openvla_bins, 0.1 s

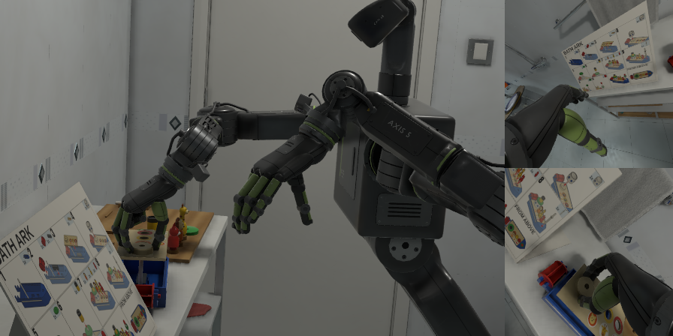R -217 149 1639, -8 96 25, -94 0 -33, 36, tips 14 18 124, 24 69 125, 6 70 125, -10 43 56, -22 42 51. L 33 81 1299, -5 98 20, 90 -4 43, 96, tips 15 12 123, 21 -106 124, 4 -106 125, -13 -107 122, -28 -104 102. Base. Camera 613, 6 -98 -21

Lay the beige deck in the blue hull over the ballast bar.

127 137 130 131 128 129 57 128 128 128 128 128 128 128 128 128 128 128 128 128 128 128 128 128 128 128 128 128 255 128 128 128 128 128 128 128 128 128 128 128 128 128 128 128 128 128 128
